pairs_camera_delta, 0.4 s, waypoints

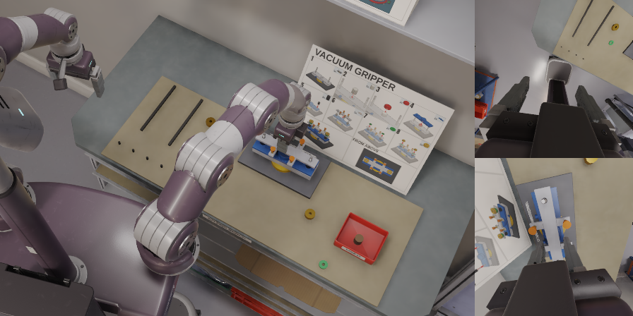R 136 -45 1721, -3 47 88, -50 76 -42, 38. L -385 -177 1503, -3 46 89, 97 23 -9, 94. Base. Camera 1627, 3 -47 -88

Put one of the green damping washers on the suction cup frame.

R: position x=-148 y=-46 z=+1 rotation rx=-0.1 ry=-0.1 rz=-0.6 grip=-4 | L: position x=-1 y=+0 z=+0 rotation rx=+0.0 ry=+0.1 rz=+0.0 | base forward=+0 left=+0 turn_left=+0.0
